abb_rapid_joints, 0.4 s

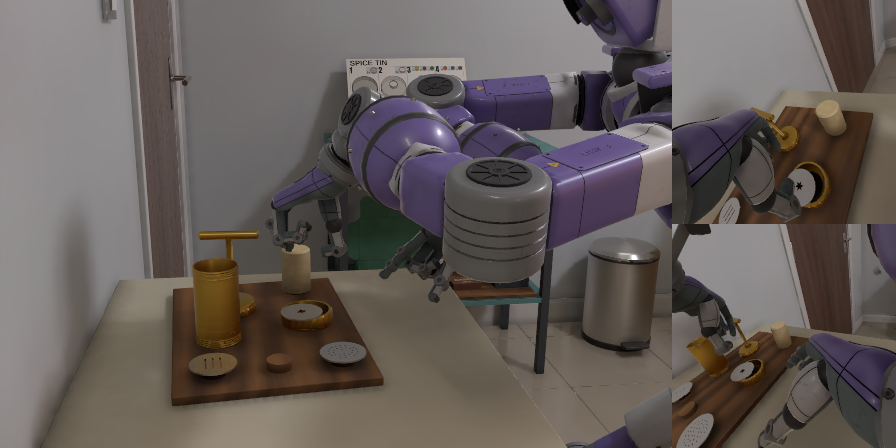R joints 123 -1 -115 131 -151 115 16, 409 90 68, 55 55 -63, 71 -71 0, 64, tips 15 -7 124, 15 100 125, 6 44 74, -10 40 67. L joints 111 50 -72 116 57 -76 51, 549 125 109, 0 0 -100, -97 26 0, 26, tips 16 -18 106, 17 -75 107, 6 -44 74, -10 -40 66. Torso joints 309. Camera 322 1101 438, 18 -95 -27, -98 -19 0
T_ROB_R: MoveAbsJ [123.2,-1.4,-115.3,131.4,-150.6,115.4,15.9], vmax, fine, tool0;
T_ROB_R: g_MoveTo 63.7;
T_ROB_R: Set_thumb [15.2,-6.9,124.4];
T_ROB_R: Set_index [15.4,99.8,125.0];
T_ROB_R: Set_middle [6.0,43.7,74.3];
T_ROB_R: Set_ring [-10.1,39.8,66.5];
T_ROB_L: MoveAbsJ [111.2,49.6,-72.5,116.3,57.3,-76.2,51.1], vmax, fine, tool0;
T_ROB_L: g_MoveTo 26.4;
T_ROB_L: Set_thumb [16.2,-18.3,106.4];
T_ROB_L: Set_index [16.6,-75.5,107.3];
T_ROB_L: Set_middle [6.3,-43.9,74.0];
T_ROB_L: Set_ring [-9.9,-40.1,65.5];
Set_torso [308.6];

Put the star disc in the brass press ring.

T_ROB_R: Set_thumb [15.1,-7.2,124.0];
T_ROB_R: Set_middle [6.0,43.7,74.2];
T_ROB_R: Set_ring [-10.1,39.8,66.4];
T_ROB_L: MoveAbsJ [110.3,51.3,-71.9,114.8,61.5,-71.0,40.8], vmax, fine, tool0;
T_ROB_L: g_MoveTo 40.1;
T_ROB_L: Set_thumb [15.1,-8.2,117.3];
T_ROB_L: Set_index [15.6,-82.5,117.3];
T_ROB_L: Set_middle [6.3,-43.9,74.2];
T_ROB_L: Set_ring [-10.0,-40.3,66.1];
